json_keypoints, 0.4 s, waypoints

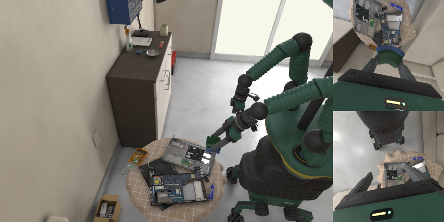R 380 -38 845, 0 0 -100, 0 100 0, 110. L 509 245 935, 56 1 -83, -2 100 0, 63. Base. Camera 617 962 1742, 12 -74 -66, -99 -16 0
{"right": {"points": [380.0, -37.8, 964.7, 379.9, -103.1, 844.9, 379.9, 26.9, 844.5]}, "left": {"points": [441.5, 243.9, 1033.8, 508.4, 286.1, 934.5, 509.8, 203.3, 934.8]}, "base": [0.0, 0.0, 0.000]}

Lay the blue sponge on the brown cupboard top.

{"right": {"points": [380.4, -38.0, 964.4, 380.1, -103.4, 844.6, 380.1, 26.6, 844.2]}, "left": {"points": [442.1, 243.8, 1033.7, 508.8, 285.5, 934.3, 510.3, 203.7, 934.6]}, "base": [3.4, -106.8, 0.002]}
